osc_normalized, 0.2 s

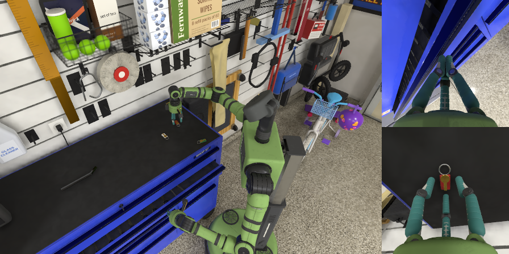R 526 -369 289, 0 0 -100, 47 88 0, 49. L 501 177 70, 54 -54 -65, -84 -38 -38, 2. Camera 287 843 1376, 9 -73 -68, -99 -10 -2

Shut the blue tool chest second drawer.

[0.000, 0.000, 0.000, 0.000, 0.000, 0.000, 0.05, 0.019, -0.024, 0.000, 0.000, 0.000, 0.000, 0.88]
